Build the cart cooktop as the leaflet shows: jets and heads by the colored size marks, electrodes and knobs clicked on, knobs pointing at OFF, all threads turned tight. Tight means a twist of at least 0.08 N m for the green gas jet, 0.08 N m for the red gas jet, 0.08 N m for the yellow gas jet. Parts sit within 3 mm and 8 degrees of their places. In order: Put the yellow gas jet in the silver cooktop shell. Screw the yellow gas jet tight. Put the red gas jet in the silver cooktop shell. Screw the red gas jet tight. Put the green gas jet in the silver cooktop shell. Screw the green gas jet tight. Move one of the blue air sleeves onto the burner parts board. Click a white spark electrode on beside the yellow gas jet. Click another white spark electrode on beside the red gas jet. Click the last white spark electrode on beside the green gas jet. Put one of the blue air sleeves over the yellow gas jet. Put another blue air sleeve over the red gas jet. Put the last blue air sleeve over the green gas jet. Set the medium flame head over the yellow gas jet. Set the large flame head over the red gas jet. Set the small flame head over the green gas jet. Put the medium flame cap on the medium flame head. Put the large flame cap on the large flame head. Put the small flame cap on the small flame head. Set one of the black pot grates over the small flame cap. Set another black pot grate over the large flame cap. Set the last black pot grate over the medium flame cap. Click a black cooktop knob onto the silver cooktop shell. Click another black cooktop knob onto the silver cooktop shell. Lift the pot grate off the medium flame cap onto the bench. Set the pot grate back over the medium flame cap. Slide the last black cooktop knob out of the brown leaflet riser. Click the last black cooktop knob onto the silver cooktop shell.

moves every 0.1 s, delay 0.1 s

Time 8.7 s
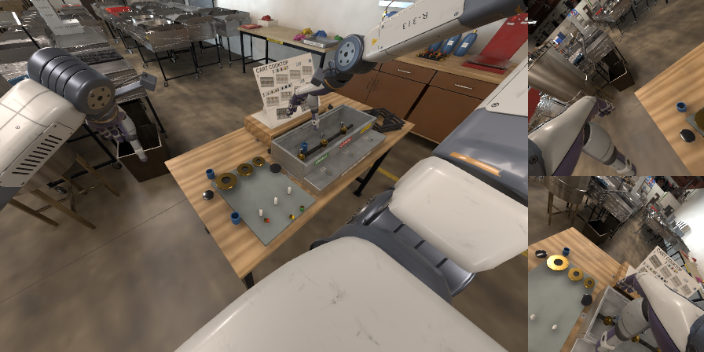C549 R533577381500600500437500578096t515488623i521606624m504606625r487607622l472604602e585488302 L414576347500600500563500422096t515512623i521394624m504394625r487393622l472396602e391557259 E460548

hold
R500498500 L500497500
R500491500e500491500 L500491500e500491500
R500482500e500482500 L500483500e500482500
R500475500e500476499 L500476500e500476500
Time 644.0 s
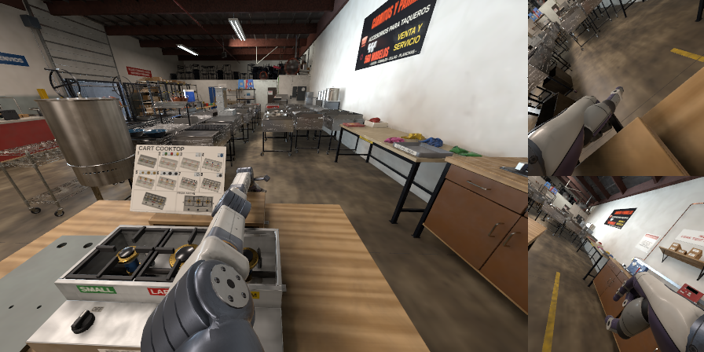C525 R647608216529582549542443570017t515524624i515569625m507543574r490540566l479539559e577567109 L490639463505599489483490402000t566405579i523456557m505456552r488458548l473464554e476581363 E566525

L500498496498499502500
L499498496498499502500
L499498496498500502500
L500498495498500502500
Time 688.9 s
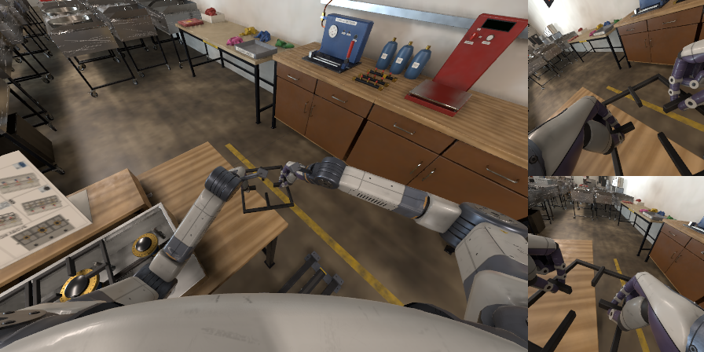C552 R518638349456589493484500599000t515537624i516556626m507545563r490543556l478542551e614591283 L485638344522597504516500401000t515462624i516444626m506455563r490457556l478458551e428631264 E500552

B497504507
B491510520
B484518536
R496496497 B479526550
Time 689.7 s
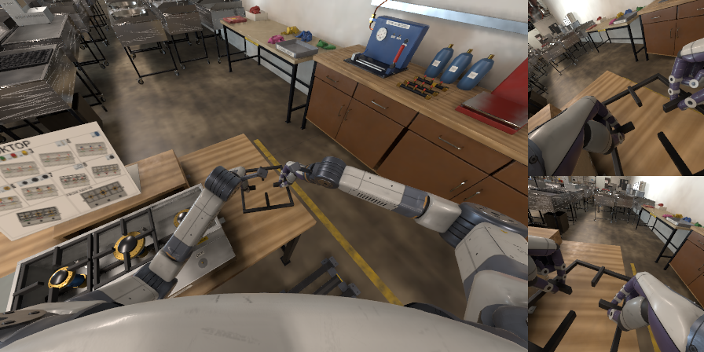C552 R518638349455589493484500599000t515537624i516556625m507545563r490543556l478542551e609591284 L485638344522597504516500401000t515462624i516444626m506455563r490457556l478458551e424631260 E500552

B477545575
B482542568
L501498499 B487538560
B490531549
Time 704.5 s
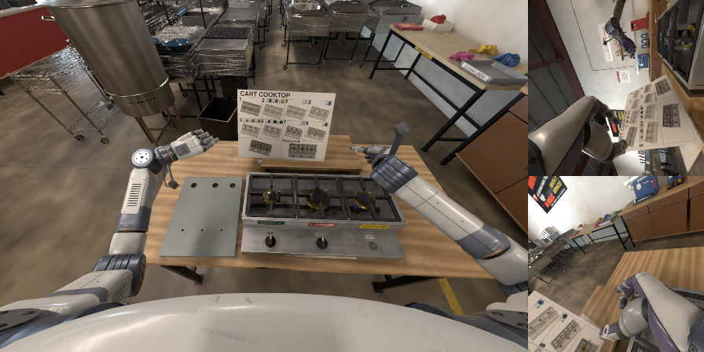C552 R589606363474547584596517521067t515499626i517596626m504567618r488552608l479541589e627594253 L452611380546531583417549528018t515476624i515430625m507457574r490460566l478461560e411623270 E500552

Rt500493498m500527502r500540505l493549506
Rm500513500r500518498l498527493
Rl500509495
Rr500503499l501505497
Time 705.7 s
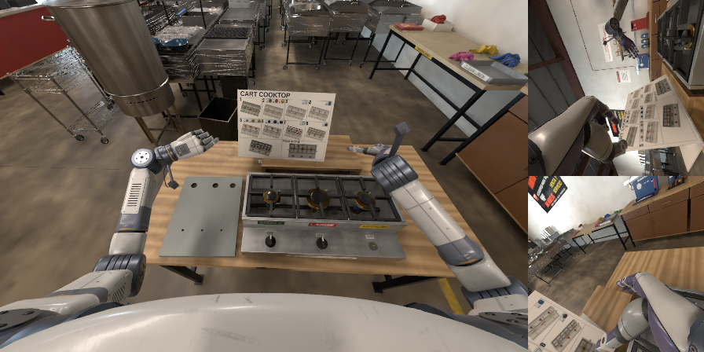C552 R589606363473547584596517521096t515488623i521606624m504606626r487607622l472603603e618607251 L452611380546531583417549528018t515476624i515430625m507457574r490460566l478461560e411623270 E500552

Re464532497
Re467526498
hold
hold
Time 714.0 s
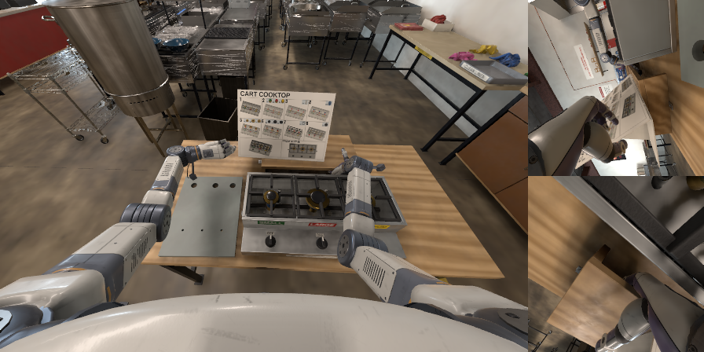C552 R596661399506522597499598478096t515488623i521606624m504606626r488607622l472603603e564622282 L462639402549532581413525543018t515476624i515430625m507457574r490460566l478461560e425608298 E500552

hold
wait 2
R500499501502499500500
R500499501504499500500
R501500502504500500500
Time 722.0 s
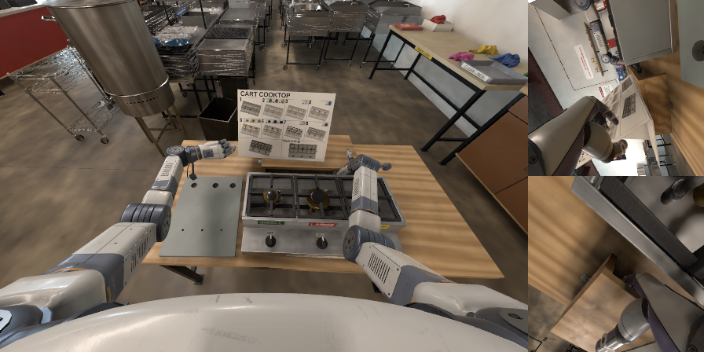C552 R602662398505527596499596473096t515488623i521603625m504606626r488607622l472603603e568620284 L462639402549532581413525543018t515476624i515430625m507457574r490460566l478461560e425608299 E500552

R500503499498500500500
hold
Ri500510496
Ri501510496
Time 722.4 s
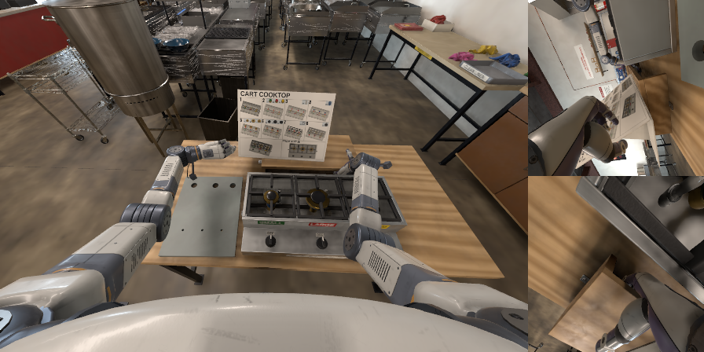C552 R602662398505530595499596470096t515488623i521604624m504606626r488607622l472603603e568620285 L462639402549532581413525543018t515476624i515430625m507457574r490460566l478461560e425608299 E500552

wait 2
Ri501510495
Ri501509496
Ri501508497
Ri500506498
Ri500504499
R500503499i500502500
Ri500501500
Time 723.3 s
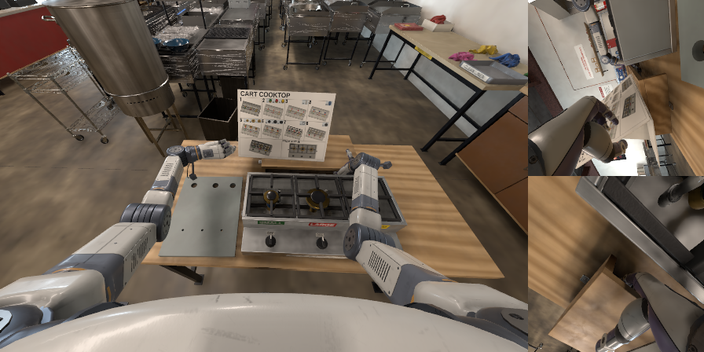C552 R602662398505530595499595470096t515488623i521604624m504606626r488607622l472603603e568620285 L462639402549532581413525543018t515476624i515430625m507457574r490460566l478461560e425608299 E500552

Ri501500500
Ri500499500
Ri500498501
Ri500497501
Ri500497501
Ri500502500
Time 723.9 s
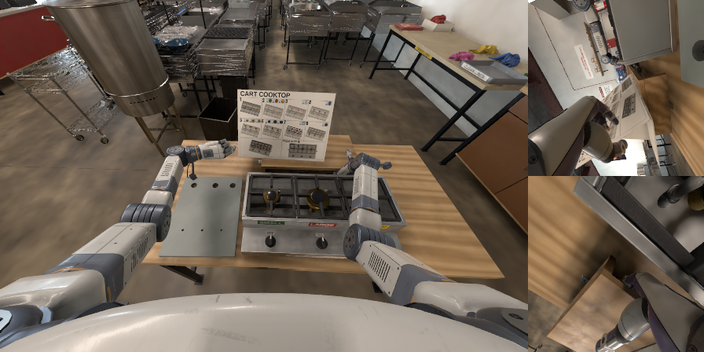C552 R602663398505530595499595470096t515488623i521599626m504606626r488607622l472603603e568620284 L462639402549532581413525543018t515476624i515430625m507457574r490460566l478461560e425608298 E500552

Ri500506499
Ri500506498
Ri500506498
Ri500506498
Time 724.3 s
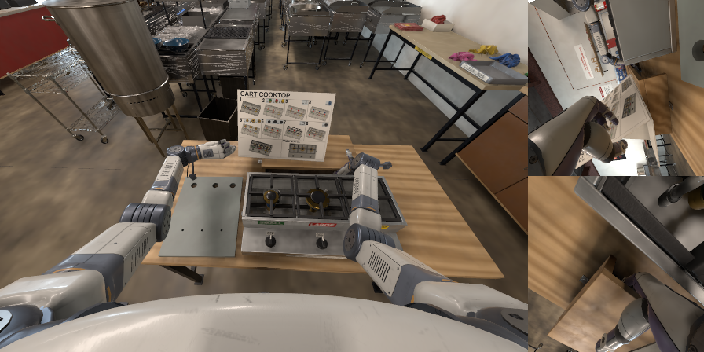C552 R602662398505530595499595470096t515488623i521601626m504606626r488607622l472603603e568620285 L462639402549532581413525543018t515476624i515430625m507457574r490460566l478461560e425608298 E500552

Ri500507498
Ri500507497
Ri501508497
R500501500i501508497
R499498499501500501500i501509497
R499497500503500501500i501509496
R499499501506500500500i500508497
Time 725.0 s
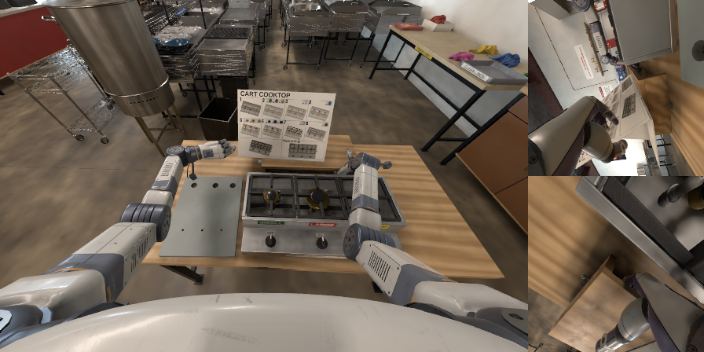C552 R602662398505529596498596471096t515488623i521605625m504606626r488607622l472603603e568620284 L462639402549532581413525543018t515476624i515430625m507457574r490460566l478461560e425608298 E500552

R500500503507500500500
R500502504508500500500
R500503504507500500500i500502499
hold
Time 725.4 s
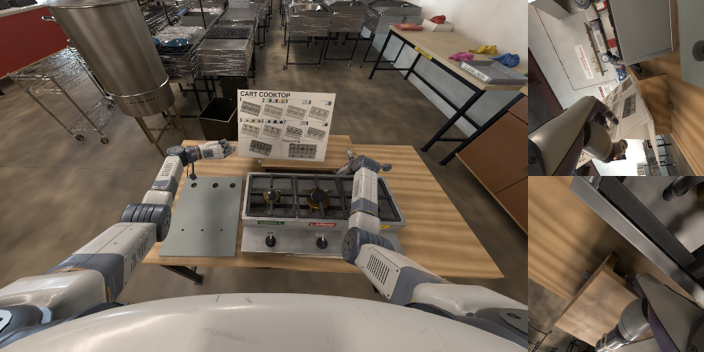C552 R602660399505520598499598480096t515488623i521610623m504606626r488607622l472603603e567621283 L462639403549532581413525543018t515476624i515430625m507457574r490460566l478461560e425608299 E500552

Ri500502499
Ri500502499
Ri500501499
hold
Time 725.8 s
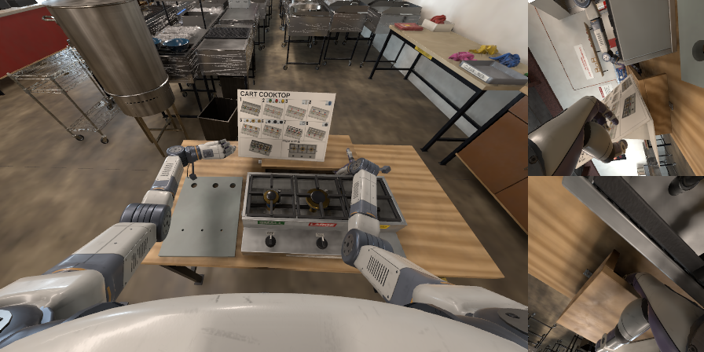C552 R602661399505517598499598483096t515488623i521608623m504606626r488607622l472603603e567622282 L462639402549532581413525543018t515476624i515430625m507457574r490460566l478461560e425608299 E500552

hold
Ri499499500
Ri499497501
Ri499493503
Ri500498502
Ri501501500
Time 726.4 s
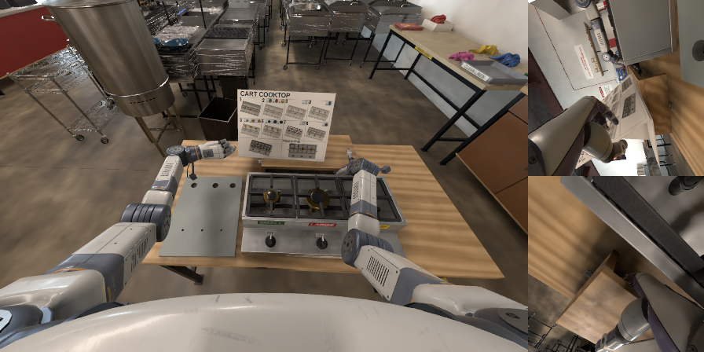C552 R602661399505517598499598483096t515488623i520606623m504606626r488607622l472603603e567622282 L462639402549532581413525543018t515476624i515430625m507457574r490460566l478461560e425608298 E500552

hold
hold
Ri500503499
hold
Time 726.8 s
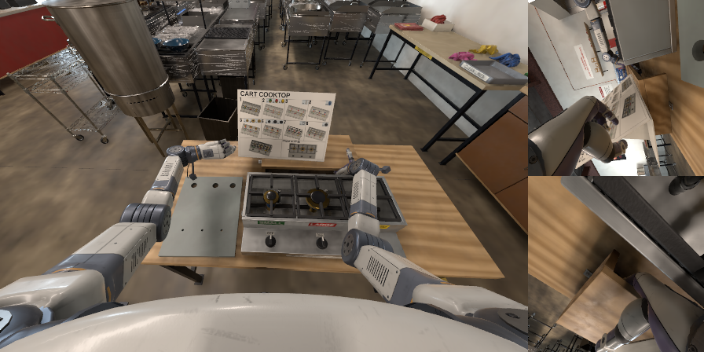C552 R602661399505517598499599483096t515488623i521602626m504606626r488607622l472603603e567622282 L462639402549532581413525543018t515476624i515430625m507457574r490460566l478461560e425608298 E500552

hold
hold
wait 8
R500498500
R500497500
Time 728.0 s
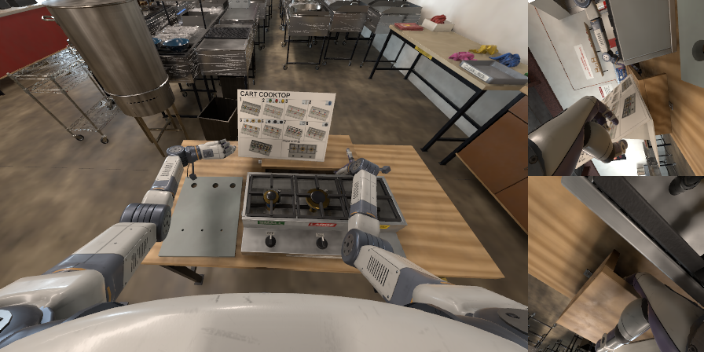C552 R602661399505517598499599483096t515488623i521604625m504606626r488607622l472603603e567622282 L462639402549532581413525543018t515476624i515430625m507457574r490460566l478461560e425608298 E500552

hold
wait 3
R500500501
R501500502502501500500
R502500503504501499500
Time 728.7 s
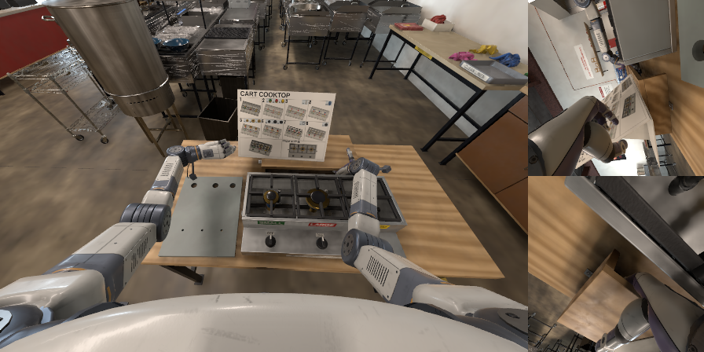C552 R602660399505517598499599483096t515488623i521604625m504606626r488607622l472603603e567622282 L462639402549532581413525543018t515476624i515430625m507457574r490460566l478461560e425608298 E500552

R501501504504500499500
R500502504504500500500
Rl500502499
hold
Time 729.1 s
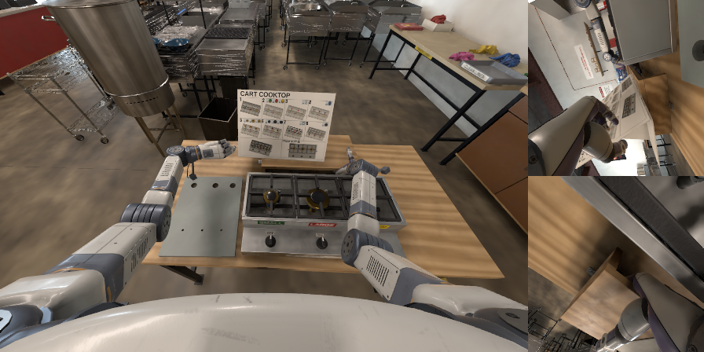C552 R602660401506512599499599488096t515488623i521604625m504606626r488607622l472603603e566622282 L462639402549532581413525543018t515476624i515430625m507457574r490460566l478461560e425608298 E500552

hold
R500500500
hold
R500501500l500499500
R500502500
hold
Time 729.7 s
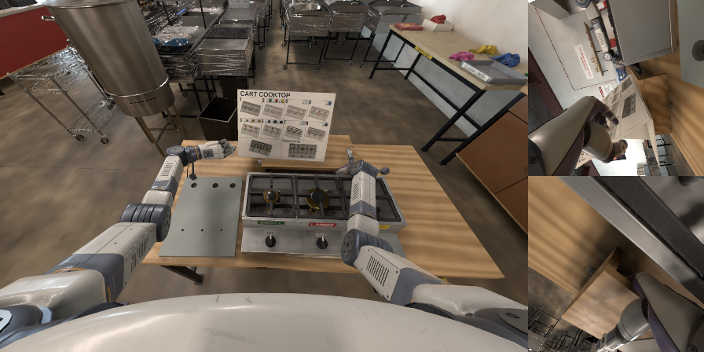C552 R602661401506511599499599489096t515488623i521604625m504606626r488607622l472605602e566622282 L462639402549532581413525543018t515476624i515430625m507457574r490460566l478461560e425608298 E500552

R501501500
R501501500
R500502500
hold
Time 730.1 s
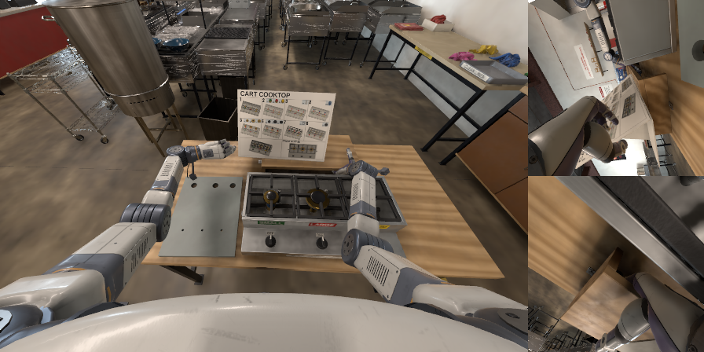C552 R603661401506511599499599489096t515488623i521604625m504606626r488607622l472604602e567622282 L462639402549532581413525543018t515476624i515430625m507457574r490460566l478461560e425608298 E500552

hold
R500501500
R500501499499500500500i500503499
R500501499498499499500
R500501498497499499500i500504499
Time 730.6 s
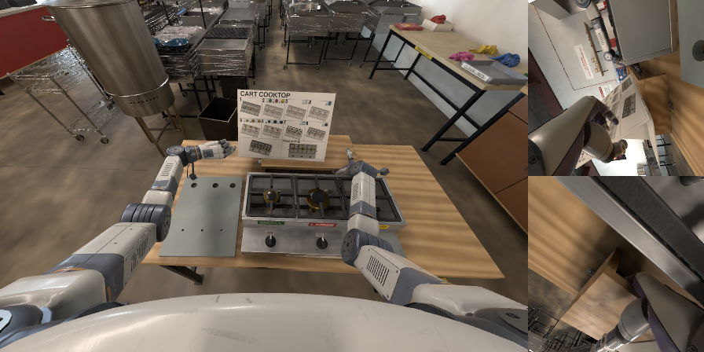C552 R603662401506512599499599489096t515488623i521603625m504606626r488607622l472604602e567622282 L462639402549532581413525543018t515476624i515430625m507457574r490460566l478461560e425608298 E500552

R500501498497500500500i500505498
R500501498497500501500
R500501498497500500500i501506498
R500501498497500500500i501507497
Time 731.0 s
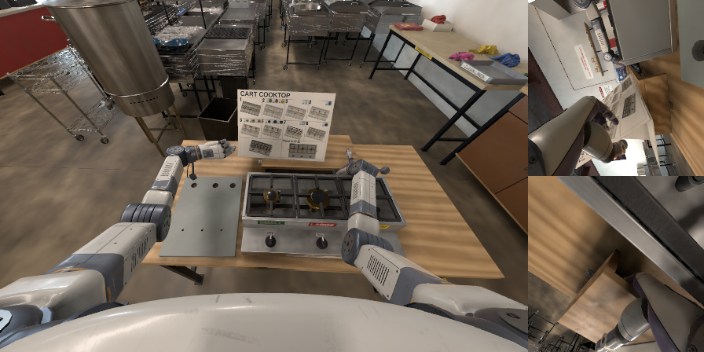C552 R602662400505515599499599485096t515488623i521603625m504606626r488607622l472604602e567622282 L462639402549532581413525543018t515476624i515430625m507457574r490460566l478461560e425608299 E500552

R500501498497500500500i501508497
R500501497496500500500
R501501497496500500500i500509497
R500502498496500501500
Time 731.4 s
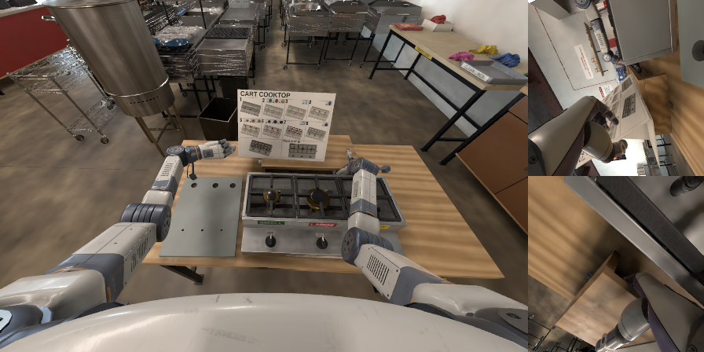C552 R602662399505519598500598481096t515488623i521603625m504606626r488607622l472604602e567621283 L462639402549532581413525543018t515476624i515430625m507457574r490460566l478461560e425608299 E500552

R500502498496500501500i500509497
R500502498496500500500
R501502498496500500500
R501502498495500500500i500509496
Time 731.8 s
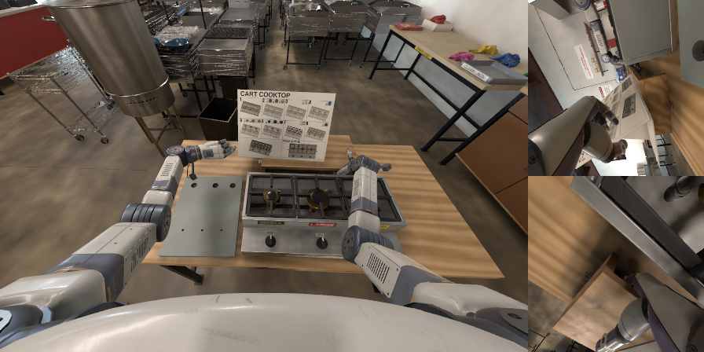C552 R602662399505523597499597477096t515488623i521604625m504606626r488607622l472604602e567621284 L462639402549532581413525543018t515476624i515430625m507457574r490460566l478461560e425608299 E500552

R501502498495500500500
R500502498496500500500i501509496
R500502497496500501500
R500502497496501501500i501510496
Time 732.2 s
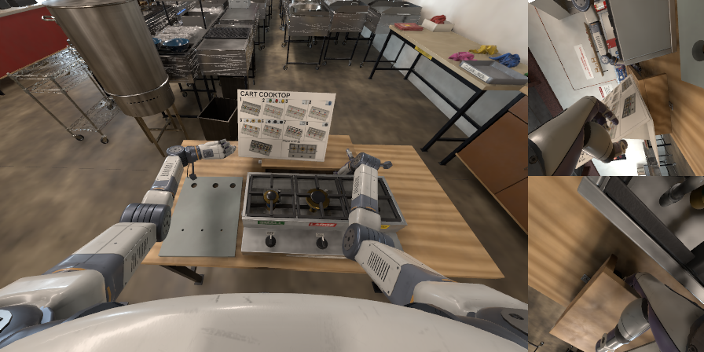C552 R603662398505529596499596471096t515488623i520604625m504606626r488607622l472604602e567620285 L462639402549532581413525543018t515476624i515430625m507457574r490460566l478461560e425608299 E500552

R501501498496501500500
R500502498496500500500i501510496
R500502498495500500500
R501503498495500500500
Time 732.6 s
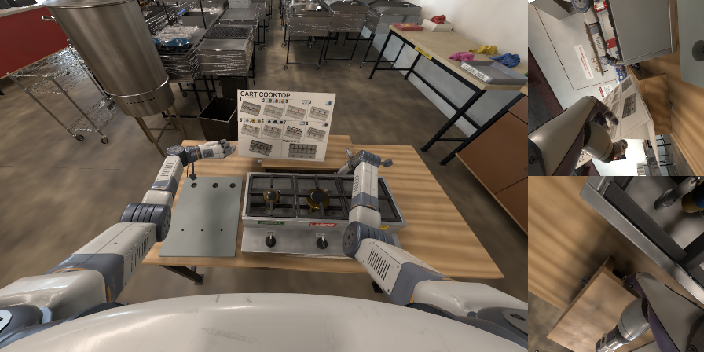C552 R603661397505534594499594466096t515488623i521606624m504606626r488607622l472604602e568619286 L462639402549532581413525543018t515476624i515430625m507457574r490460566l478461560e425608299 E500552

R501502498495500500500
R501502498495500501500
R500502499495500501500
R500502499495500500500i500507497
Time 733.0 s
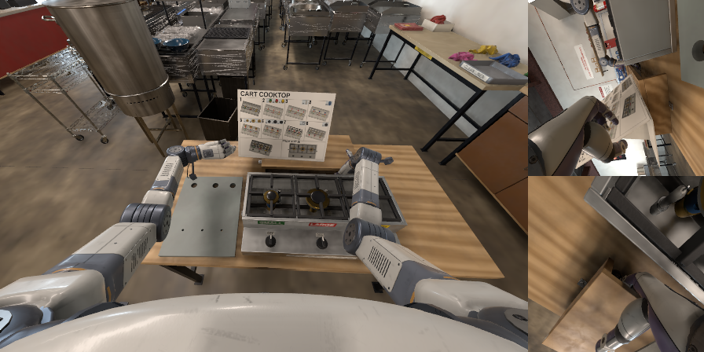C552 R603662397505540592498592460096t515488623i521607624m504606626r488607622l472604602e568617288 L462639402549532581413525543018t515476624i515430625m507457574r490460566l478461560e425608299 E500552

R500502499495500500500
hold
R500501499i500506497
Ri500505498
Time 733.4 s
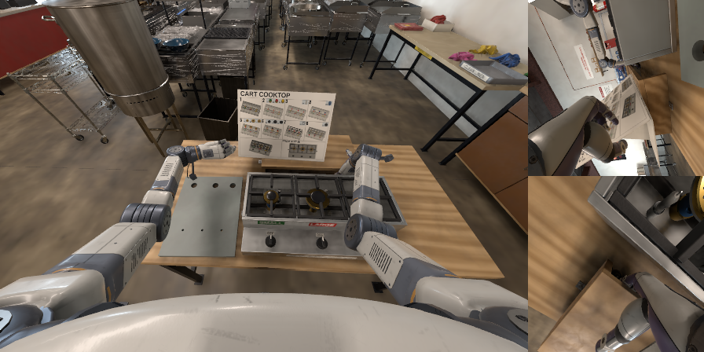C552 R603662396505545589498589455096t515488623i521608623m504606626r488607622l472604602e569616290 L462639402549532581413525543018t515476624i515430625m507457574r490460566l478461560e425608298 E500552

hold
Ri500503498
Ri500503498
Ri500503499
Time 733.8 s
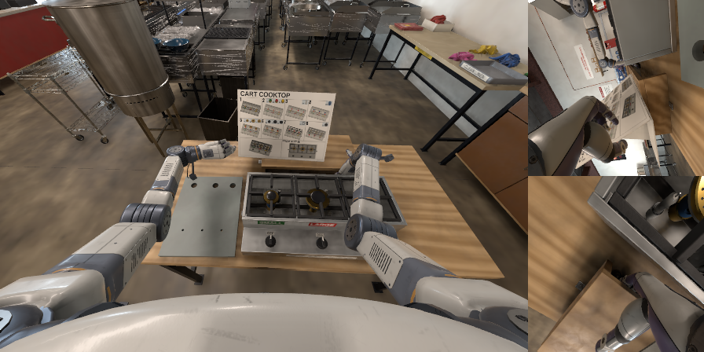C552 R603662396505545589498589455096t515488623i521608623m504606626r488607622l472604602e569616290 L462639402549532581413525543018t515476624i515430625m507457574r490460566l478461560e425608299 E500552

Ri500501500
hold
Ri500499500
R500501500499500500500i500499500
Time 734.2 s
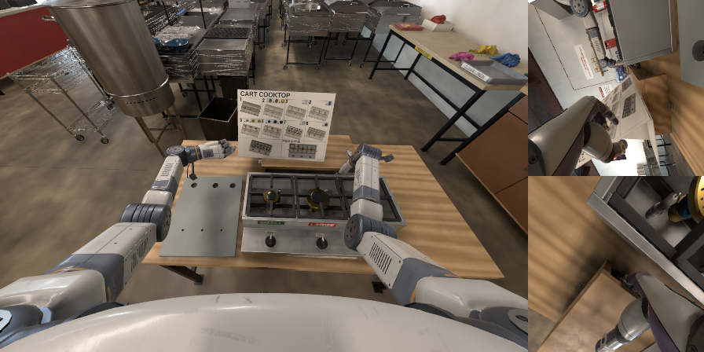C552 R603662396505546589498589455096t515488623i521608623m504606626r488607622l472604602e569616290 L462639402549532581413525543018t515476624i515430625m507457574r490460566l478461560e425608299 E500552

R500501500498500501500i500497501
R500501500496500501500i500497501
R500500499495500501500i500497501
R500500499494500500500i500500501
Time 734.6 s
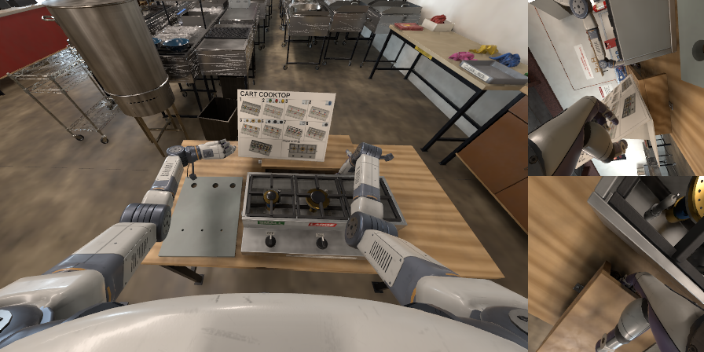C552 R602662396505549587497587451096t515488623i521604624m504606626r488607622l472604602e569615291 L462639402549532581413525543018t515476624i515430625m507457574r490460566l478461560e425608298 E500552

R501501499493500500500i500502500
R501502500493500500500
R500502500494500500500
R499502499494500500500
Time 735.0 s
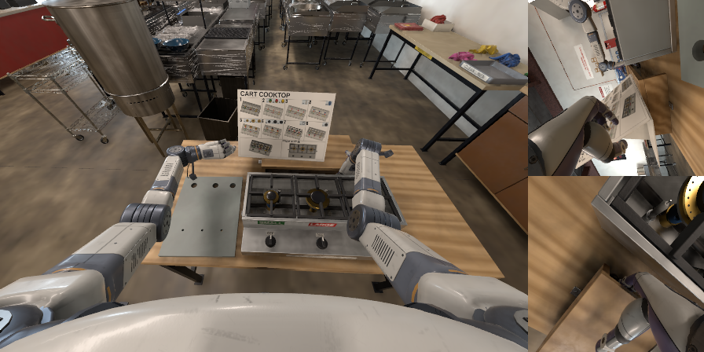C552 R603663395504557582497582443096t515488623i521604625m504606626r488607622l472604602e570611294 L462639402549532581413525543018t515476624i515430625m507457574r490460566l478461560e425608298 E500552

R500502499493500500500i500502499
R500501499493500501500i500503499
R500501499494500501500
R500501499495500500500
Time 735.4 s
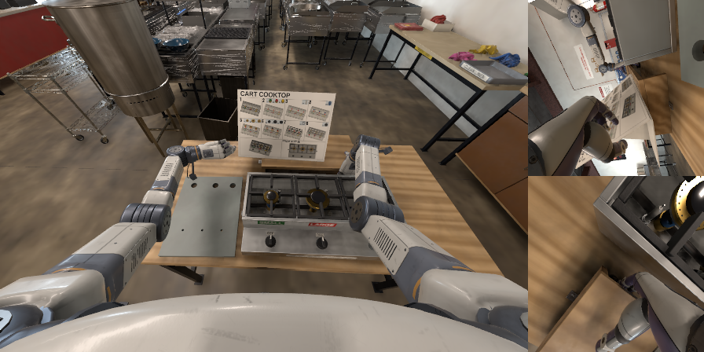C552 R602664395504564577497577436096t515488623i521603625m504606626r488607622l472604602e572607298 L462639402549532581413525543018t515476624i515430625m507457574r490460566l478461560e425608298 E500552

R500502498495500500500
R500501497496500500500i500503499
R500501497496500500500
R500501498497500500500i500503499
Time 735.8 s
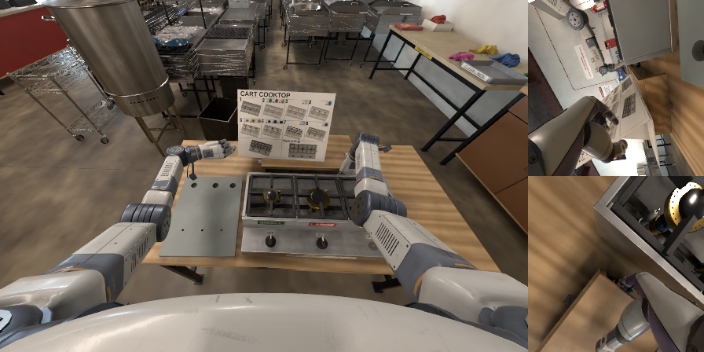C552 R602664394504569573496573431096t515488623i521605625m504606626r488607622l472604602e572603301 L462639402549532581413525543018t515476624i515430625m507457574r490460566l478461560e425608298 E500552

R500501498497500500500i500503499
R500501498497500500500i500501500
R500500498497500501500i500499500
R500501498498500501500
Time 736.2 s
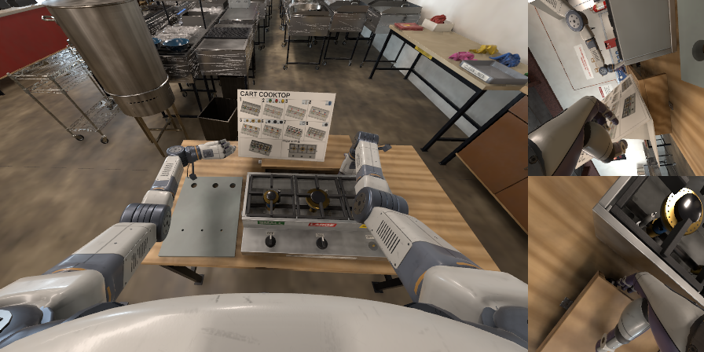C552 R602665392504572569496569428096t515488623i521607624m504606626r488607622l472604602e573602302 L462639402549532581413525543018t515476624i515430625m507457574r490460566l478461560e425608298 E500552

R500501499499500500500
hold
R500500500
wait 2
R499496500498500500500
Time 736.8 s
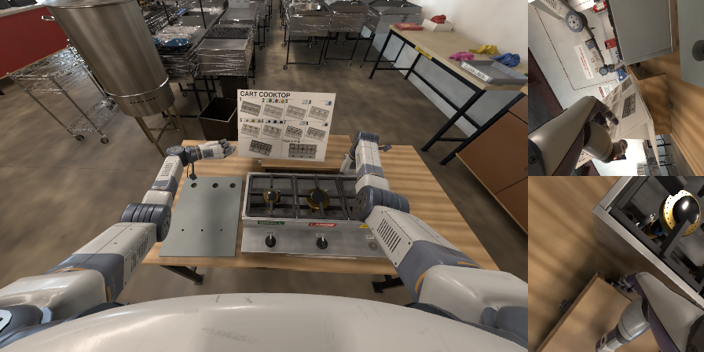C552 R602665392503573568496568427096t515488623i521606624m504606626r488607622l472604602e573601303 L462639402549532581413525543018t515476624i515430625m507457574r490460566l478461560e425608298 E500552

R499492500497500500500
R500490501497500500500
R500491501
R500490500498500500500
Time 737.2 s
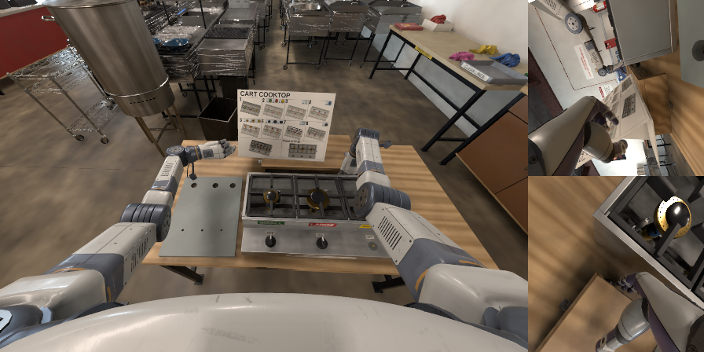C552 R602662392503576565496565424096t515488623i521606624m504606626r488607622l472604602e573599304 L462639402549532581413525543018t515476624i515430625m507457574r490460566l478461560e425608298 E500552

R499490499
R500488498500500500500
R500487497502500500500
R500486496
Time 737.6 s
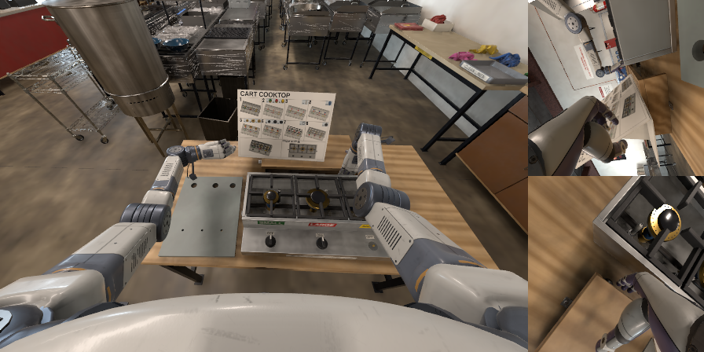C552 R602658391503576565496565424096t515488623i521606624m504606626r488607622l472604602e573599304 L462640402549532581413525543018t515476624i515430625m507457574r490460566l478461560e425608298 E500552

R500485496502500500500
R500485496504500500500
R500485497505500500500
R499485497505500500500
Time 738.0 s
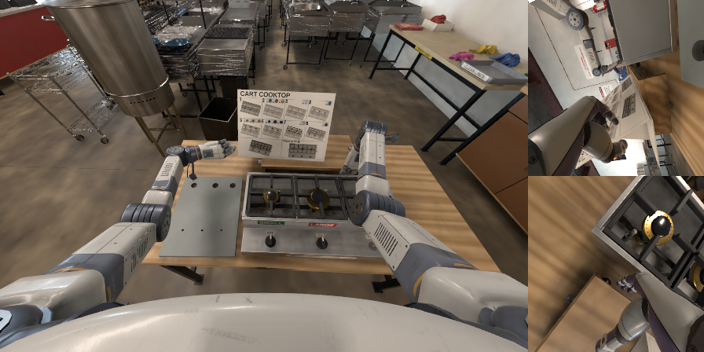C552 R602651390503573568496568427096t515488623i521606624m504606626r488607622l472604602e572603301 L462639402549532581413525543018t515476624i515430625m507457574r490460566l478461560e425608298 E500552

R499484498506500500500
R500483498506500500500
R501482498505500500500
R500478499505500500500
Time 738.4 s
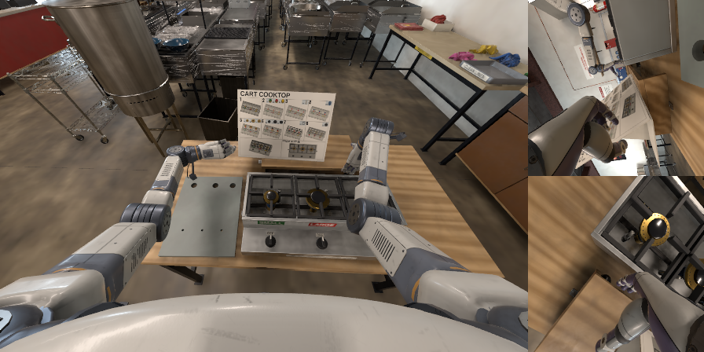C552 R602644389504567574496574433096t515488623i521606624m504606626r488607622l472604602e570608298 L462639402549532581413525543018t515476624i515430625m507457574r490460566l478461560e425608298 E500552

R500474499505500500500
R500471499505500500500
R500472498505500499500
R500473494506500499500
